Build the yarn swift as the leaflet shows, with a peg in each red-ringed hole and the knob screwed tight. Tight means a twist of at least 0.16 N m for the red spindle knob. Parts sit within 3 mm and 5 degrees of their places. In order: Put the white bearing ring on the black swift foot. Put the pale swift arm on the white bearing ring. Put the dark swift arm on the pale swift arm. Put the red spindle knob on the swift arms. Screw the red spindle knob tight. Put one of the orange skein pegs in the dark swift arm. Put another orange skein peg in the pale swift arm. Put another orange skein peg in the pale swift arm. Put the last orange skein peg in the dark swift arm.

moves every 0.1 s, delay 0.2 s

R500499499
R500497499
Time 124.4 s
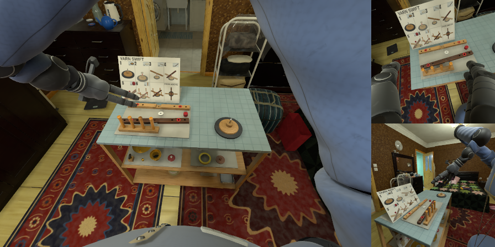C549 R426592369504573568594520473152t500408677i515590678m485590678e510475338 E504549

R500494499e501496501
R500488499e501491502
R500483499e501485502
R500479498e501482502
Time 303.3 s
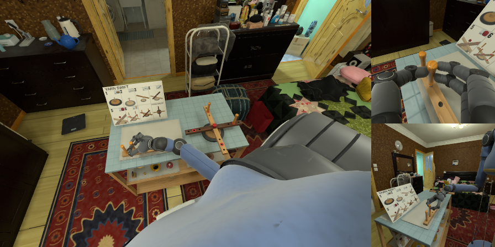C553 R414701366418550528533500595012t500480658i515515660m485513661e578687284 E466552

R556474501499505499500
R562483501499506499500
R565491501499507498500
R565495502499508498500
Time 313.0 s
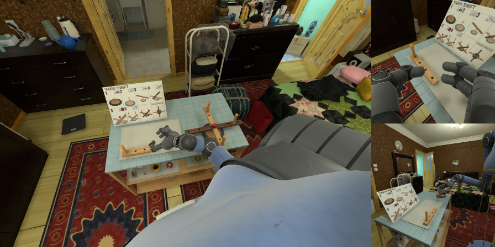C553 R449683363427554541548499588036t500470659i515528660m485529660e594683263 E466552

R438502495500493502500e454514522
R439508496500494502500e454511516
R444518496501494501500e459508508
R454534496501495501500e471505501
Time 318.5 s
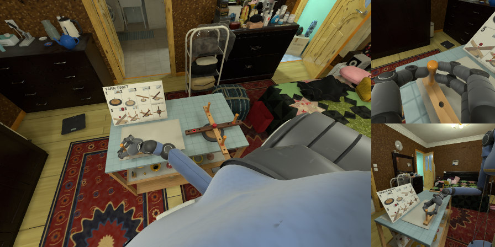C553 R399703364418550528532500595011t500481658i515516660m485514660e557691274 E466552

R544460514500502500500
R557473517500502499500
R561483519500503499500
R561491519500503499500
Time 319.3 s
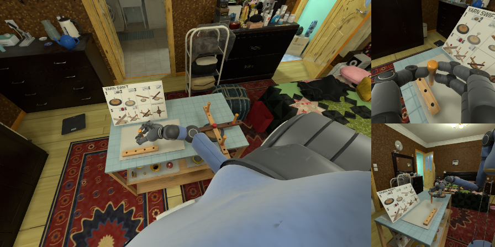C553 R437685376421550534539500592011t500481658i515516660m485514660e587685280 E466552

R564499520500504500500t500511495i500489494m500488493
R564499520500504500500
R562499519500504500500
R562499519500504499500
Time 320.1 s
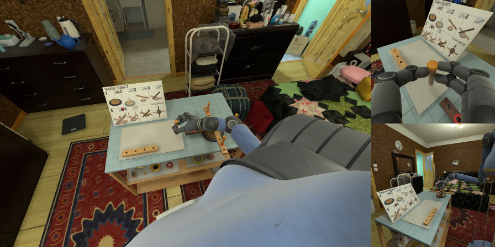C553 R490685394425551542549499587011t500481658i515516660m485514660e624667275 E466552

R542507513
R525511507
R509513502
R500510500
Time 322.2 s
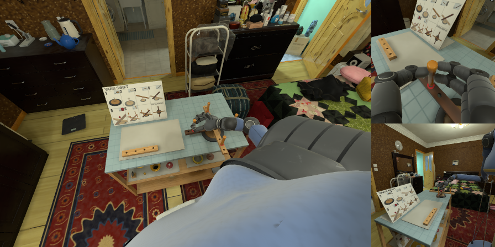C553 R512694401427551545552500586011t500480658i515515660m485514660e631662270 E466552

R500500499
hold
R499501498
R499502498
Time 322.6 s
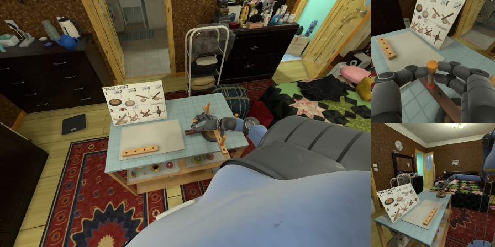C553 R512695402427551545552500585011t500480658i515515660m485514660e630662269 E466552

R499504499
R500504499
R500505499t500510497m500487492
R500505499
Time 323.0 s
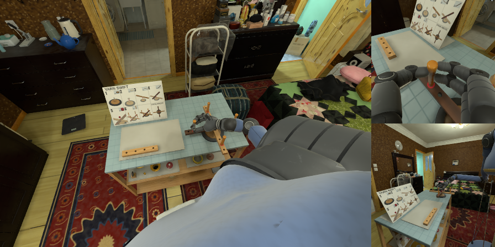C553 R512696402427551545552500585011t500480658i515515660m485514660e630663269 E466552

R499505499
R499503499
R500502499
R500500499
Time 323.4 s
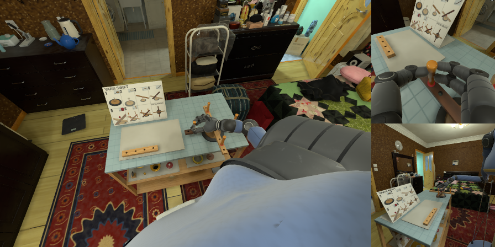C553 R512699401427551545552500586012t500480659i515515660m485513660e629663268 E466552

hold
hold
Rt500507497i500494497m500492495
Rt500501499i500499499m500499499
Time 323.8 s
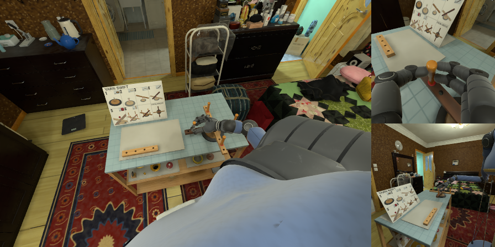C553 R512699402427551545552500585012t500480659i515515660m485513660e629663268 E466552

Rt500499500i500501500m500501500
Rt500497500i500502500m500503500
Rt500496500i500503500m500504500
Rt500494500i500507500m500509500
Rt500495499i500508500m500509500
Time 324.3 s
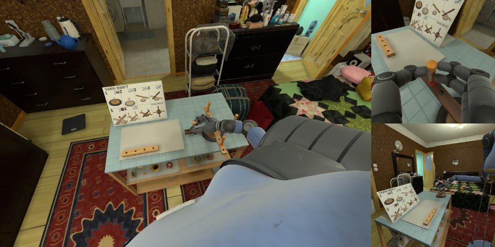C553 R512699402427551545552500585016t500477660i515517660m485515660e629663268 E466552

Rt500498499
hold
Rt500501500
hold
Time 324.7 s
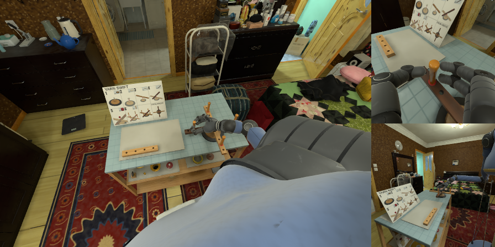C553 R512699402427551545552500585029t500473659i515525660m485524660e629663268 E466552

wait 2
R502489497t500494500i500506500m500507500
R506479494t500490502i500511502m500511502
R511469491
R515463489t500494501i500506501m500506501
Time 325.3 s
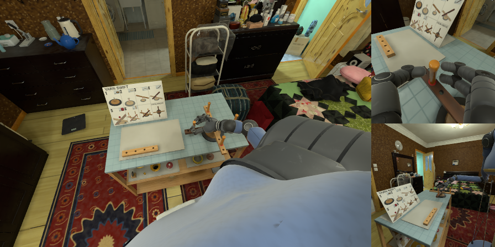C553 R513697401427551545552500585034t500471659i515527660m485527660e631662268 E466552

R519461487
R521463485
R523466484500500500500
R525467483
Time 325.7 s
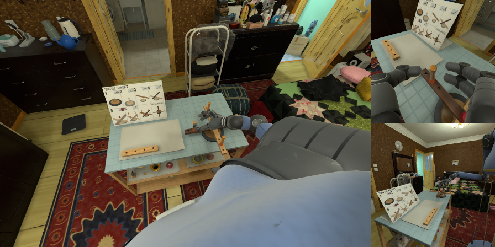C553 R520682397427551545552499585049t500463660i515535662m485535662e640654265 E466552

R527470482
R528472481
R530474480
R531476480
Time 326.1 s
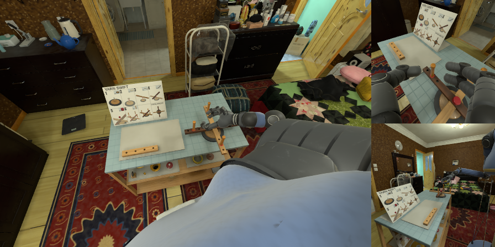C553 R531669390427552545552499585050t500463660i515535662m485535662e649644258 E466552

R532479479
R533480478
R533482478
R533483479e500488466
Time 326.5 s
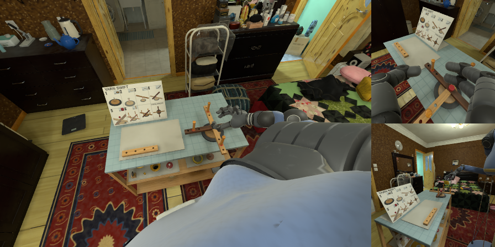C553 R544660381427552545552499585050t500463660i515535662m485535662e655634245 E466552

R530487481e490502470
R526490484e483512475
R519493488e482516484
R513495492e489510491
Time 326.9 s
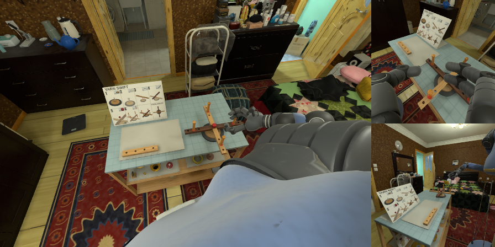C553 R558654373427551545552499585050t500463660i515535662m485535662e652633232 E466552

R506498496e497503497
hold
hold
hold
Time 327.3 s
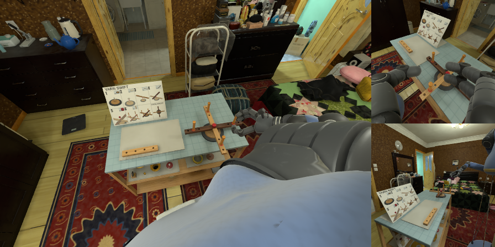C553 R563652370427551545552499585050t500463660i515535662m485535662e649636229 E466552

hold
hold
R498499501
R498500502
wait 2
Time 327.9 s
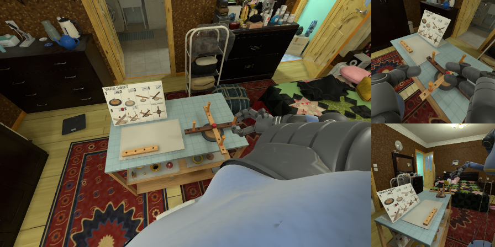C553 R563652370427551545552499585050t500463660i515535662m485535662e649636230 E466552

hold
hold
hold
R498499500
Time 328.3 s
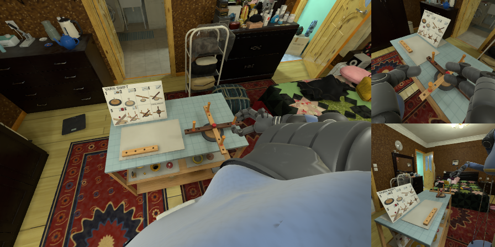C553 R563652371427551545552499585050t500463660i515535662m485535662e649636230 E466552

hold
hold
hold
hold
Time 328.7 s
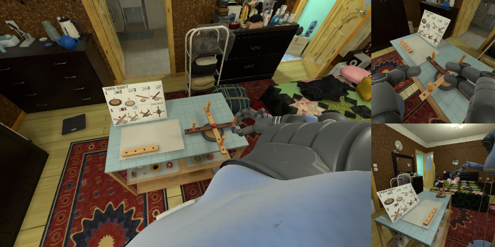C553 R563652371427551545552499585050t500463660i515535662m485535662e649636230 E466552

hold
hold
hold
hold
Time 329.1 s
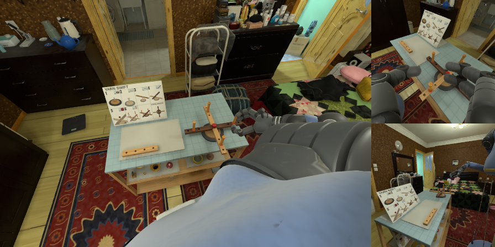C553 R563652371427551545552499585050t500463660i515535662m485535662e649636230 E466552

done
